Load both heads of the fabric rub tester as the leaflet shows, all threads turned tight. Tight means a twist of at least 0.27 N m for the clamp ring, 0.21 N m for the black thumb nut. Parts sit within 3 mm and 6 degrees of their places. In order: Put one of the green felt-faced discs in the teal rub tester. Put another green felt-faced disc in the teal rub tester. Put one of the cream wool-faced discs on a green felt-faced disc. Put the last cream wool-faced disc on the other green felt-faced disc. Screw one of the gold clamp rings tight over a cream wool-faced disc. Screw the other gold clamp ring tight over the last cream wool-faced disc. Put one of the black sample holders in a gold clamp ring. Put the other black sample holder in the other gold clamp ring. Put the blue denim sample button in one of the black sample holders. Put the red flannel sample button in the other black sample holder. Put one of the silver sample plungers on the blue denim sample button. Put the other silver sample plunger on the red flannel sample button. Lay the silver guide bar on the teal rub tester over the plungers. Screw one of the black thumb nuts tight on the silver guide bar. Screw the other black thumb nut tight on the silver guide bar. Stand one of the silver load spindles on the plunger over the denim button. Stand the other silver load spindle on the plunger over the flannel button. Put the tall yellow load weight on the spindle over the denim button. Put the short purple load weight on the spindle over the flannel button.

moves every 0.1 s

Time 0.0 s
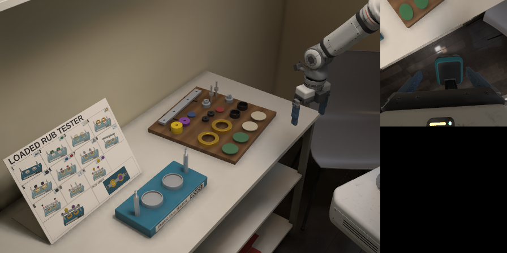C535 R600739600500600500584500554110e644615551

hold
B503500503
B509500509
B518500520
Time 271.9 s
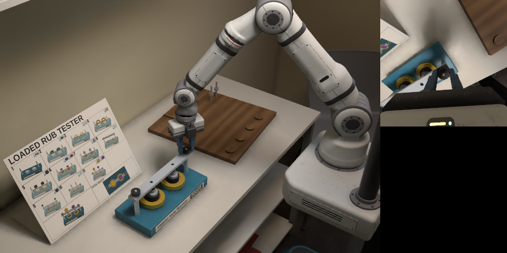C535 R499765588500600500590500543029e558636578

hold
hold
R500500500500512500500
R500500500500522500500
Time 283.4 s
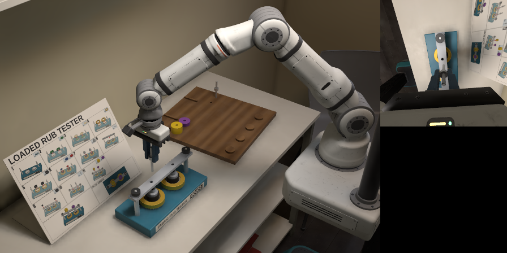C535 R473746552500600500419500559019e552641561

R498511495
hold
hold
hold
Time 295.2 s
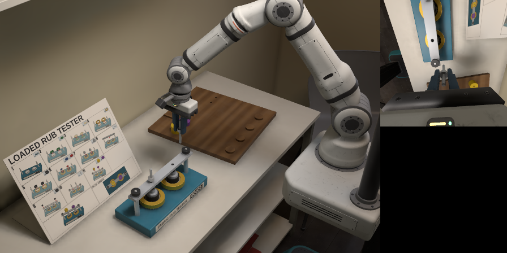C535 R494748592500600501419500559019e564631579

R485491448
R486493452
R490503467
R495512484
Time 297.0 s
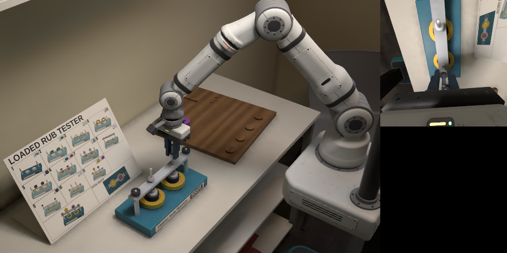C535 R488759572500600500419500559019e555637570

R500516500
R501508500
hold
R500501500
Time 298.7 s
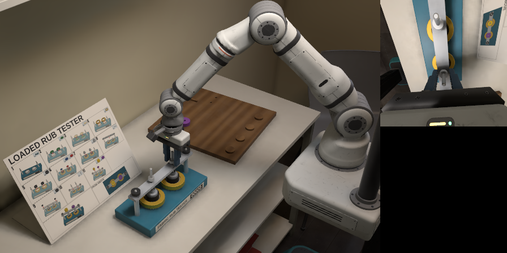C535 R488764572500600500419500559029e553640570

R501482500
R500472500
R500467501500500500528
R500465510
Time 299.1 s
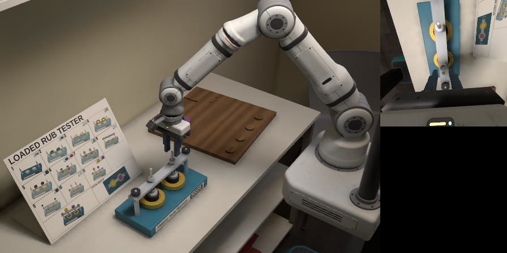C535 R488753573500600500419500559029e558635570

R500470521
R500489536
R501509547
R501520554
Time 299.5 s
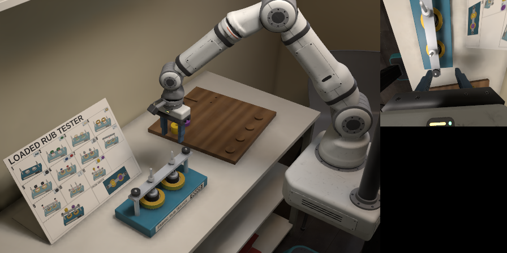C535 R488750588500600500419500559057e560633576

R501521554
R501521554
R501521553
R501521554
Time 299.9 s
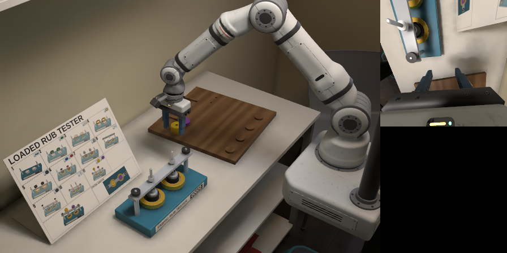C535 R488759610500600500419500559057e556639588

R501520554
R501520553
R501521553
R501521553
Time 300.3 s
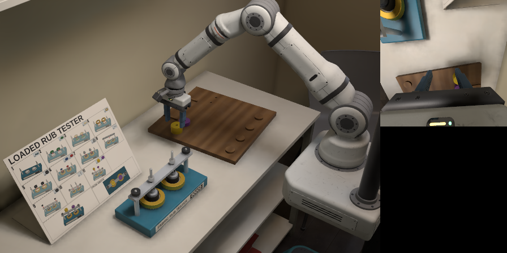C535 R488767633500600500419500559057e552648601

R502521553
R502520552
R501520547
R501521532
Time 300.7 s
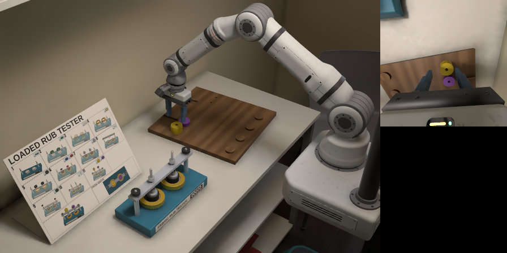C535 R488776653500600500419500559057e550658613

R500521515
R500513504
hold
hold
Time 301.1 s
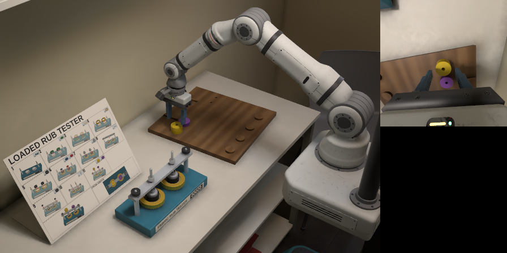C535 R488781655500600500419500559057e549663616

hold
hold
R500506500
R501512500
R501516500
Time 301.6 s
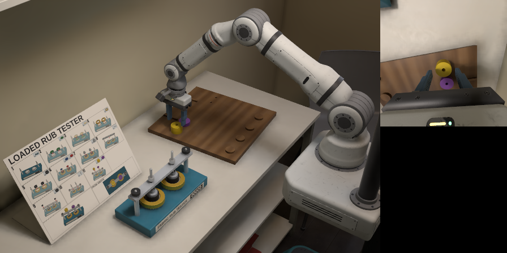C535 R488783655500600500419500559057e548665616

R501516500
R501514499
R500511500
R500507500
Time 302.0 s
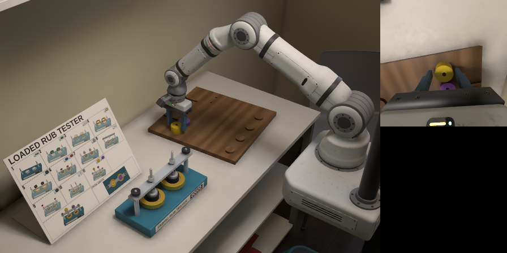C535 R489789655500600500419500559057e547668617

R500504500
hold
hold
R500499500500500500479
hold
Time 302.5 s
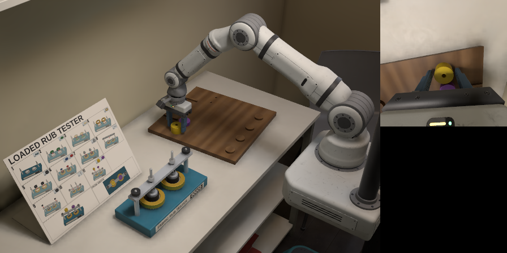C535 R489790655500600500419500559057e546669618

hold
R500500500
hold
hold
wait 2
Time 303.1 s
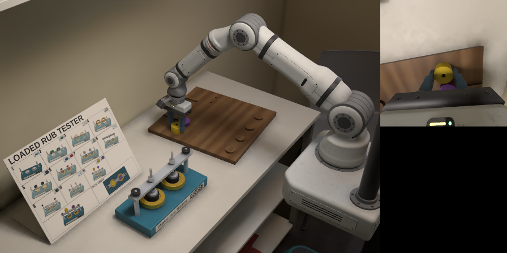C535 R488790655500600500419500559044e546669618

R500492498
R499485494
R496478480
R495477464
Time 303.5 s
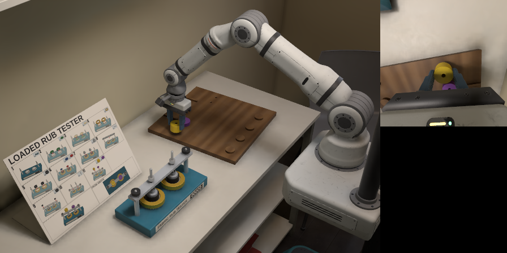C535 R488784650500600500419500559044e547665615

R492475454
R492475451
R492476450
R492476449
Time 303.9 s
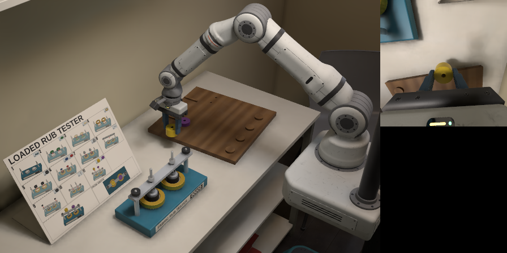C535 R485775630500600501419500559044e547655603

R491476449
R492476450
R492477450
R491476450
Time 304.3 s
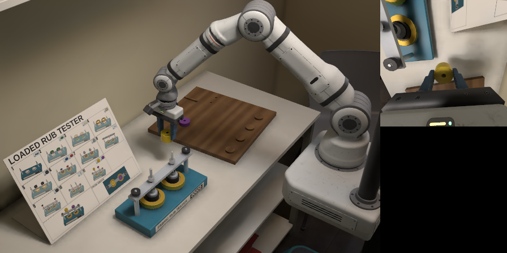C535 R481765609500600501419500559044e549647591

R492476449
R492476449
R492476450
R491476450
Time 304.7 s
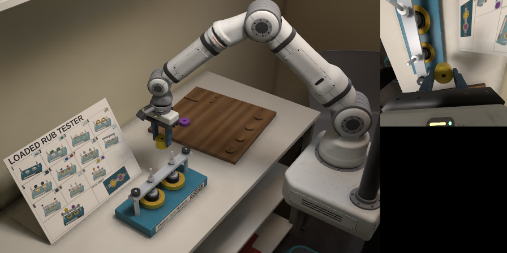C535 R478756588500600501419500559044e551642579

R491476450
R492476450
R492476450
R492477450
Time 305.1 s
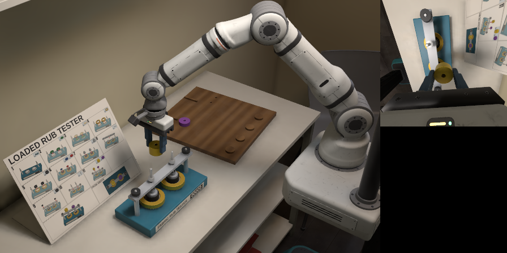C535 R475747567500600501419500559044e553639569

R492478451
R493481455
R495493469
R497507484
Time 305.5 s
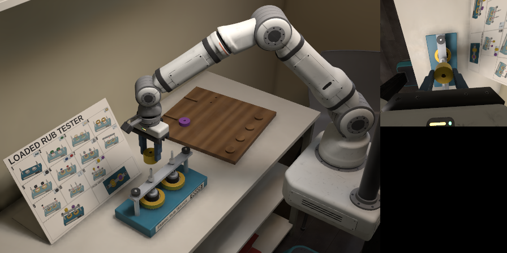C535 R472742551500600501419500559044e554639561

R499509495
hold
hold
hold
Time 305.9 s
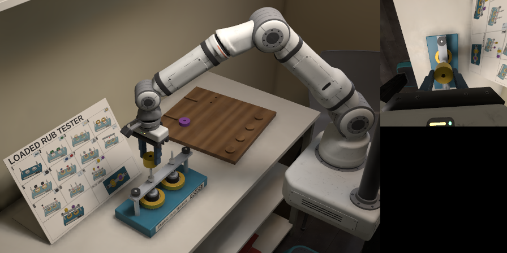C535 R472744550500600500419500559044e553640560

hold
R500499500
hold
R500503500
R500510500
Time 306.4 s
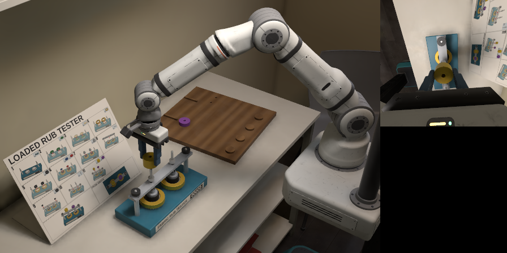C535 R472745550500600500419500559044e552640560

R500513500
R500511500
R501512500
R501520500
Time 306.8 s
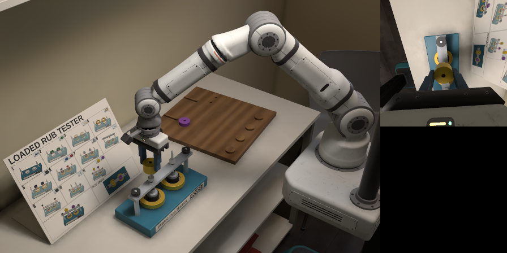C535 R472751551500600500419500559044e550643560

R501522500
R501516501
R502507501
R501502500
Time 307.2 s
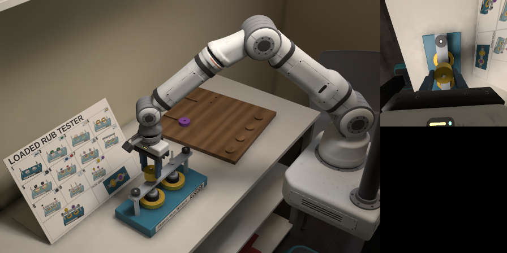C535 R472757551500600500419500559044e548646559

R500501500
hold
hold
R501500500500500500510
hold
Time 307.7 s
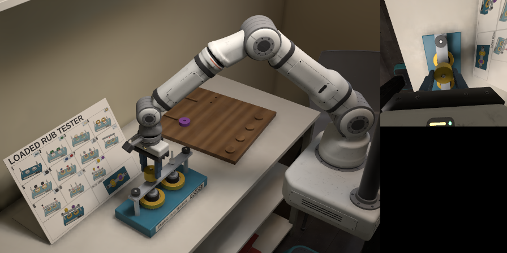C535 R472758551500600500419500559044e547646559

hold
hold
R500500500
hold
R500500500
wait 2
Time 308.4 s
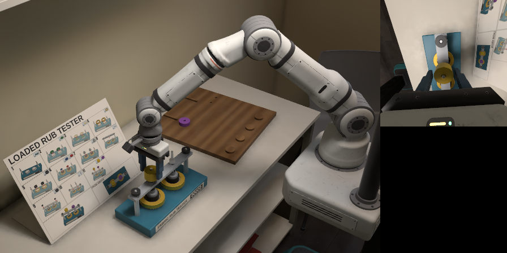C535 R472758551500600500419500559054e547646559

R500491500
R500482500
R500468502
R502463507500499500503
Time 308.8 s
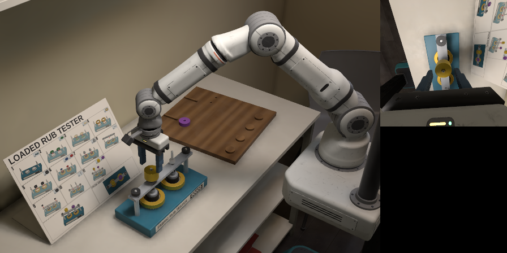C535 R472749551500600500419500559054e550643560

R505475524500497500500
R509494542500494500500
R511508552500493500500
R511512554500493500500
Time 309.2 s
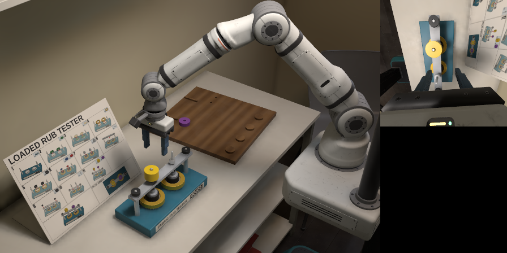C535 R476747568500600500415500552057e554638567

R512513553500493500500
R512513553500493500500
R512513553500494499500
R511513553501494499500
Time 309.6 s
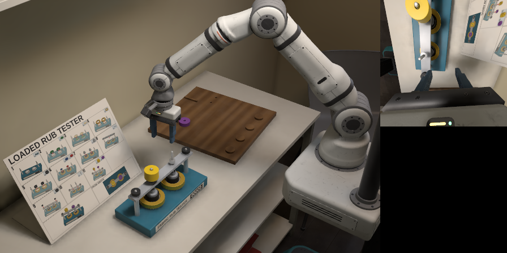C535 R480752587500600499410500544057e554639578

R511514554501493500500
R512514554501493500500
R512513553500493500500
R511513553500493500500
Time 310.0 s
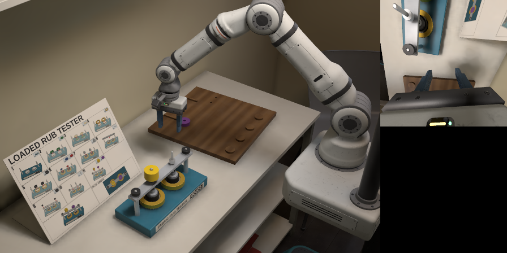C535 R485758612500600499406500534057e554641589

R511513553501493500500
R512513553501493500500
R511512553500494500500
R512513553500494500500
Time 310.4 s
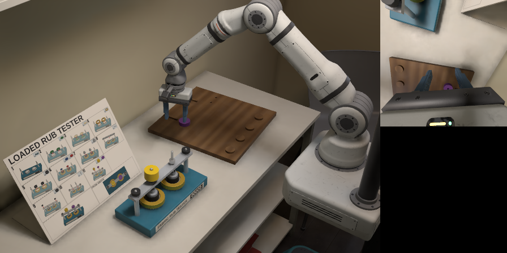C535 R489763634500600499403500525057e554646601

R511514553501493500500
R512514553501493500500
R512514553500493500500
R511516551500494500500
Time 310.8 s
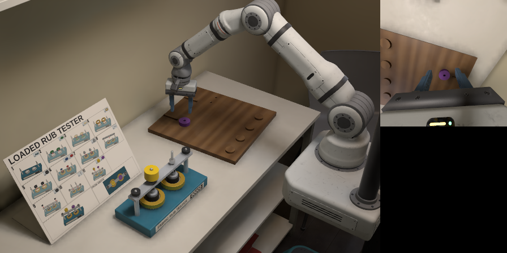C535 R494769656500600499401500515057e554653613

R509524543501495500500
R507533532501496500500
R504533518
R502526507
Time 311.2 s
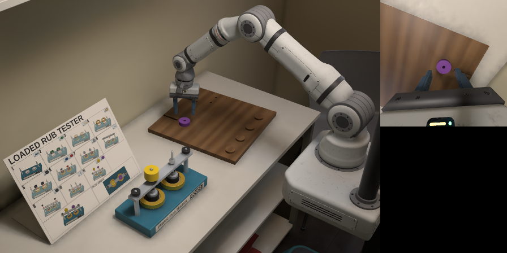C535 R496782668500600500401500511057e553664623

R500513501
R500505499
hold
hold
hold
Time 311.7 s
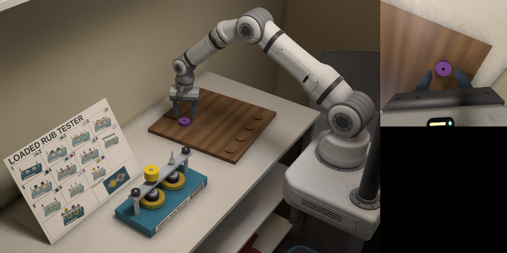C535 R496784668500600500401500511057e552666624

R500510500
R500520500500499500500
R500521500
R500513500
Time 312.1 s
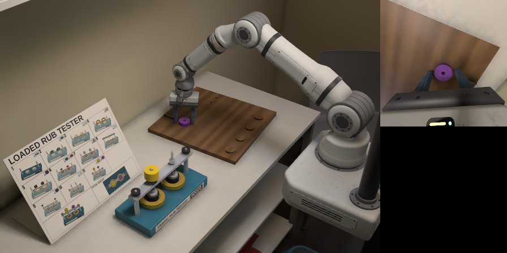C535 R496791668500600500400500510057e551670625

R501507500
R500504500
hold
hold
R500499500500500500479
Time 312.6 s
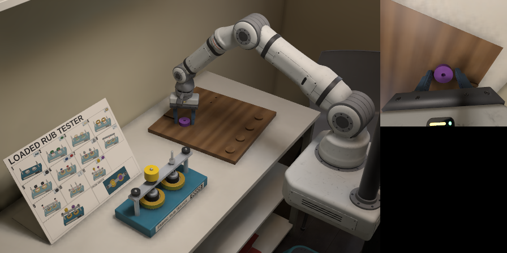C535 R496792668500600500400500510057e550672625

hold
hold
hold
hold
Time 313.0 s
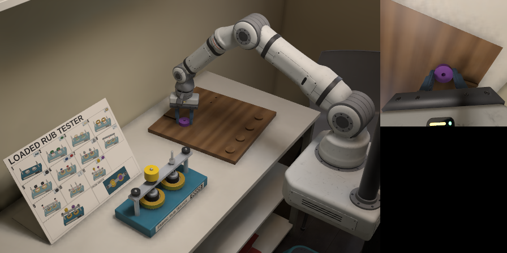C535 R496792668500600500400500510043e550672625

hold
R501500500500500500492
hold
R500500500500500500504
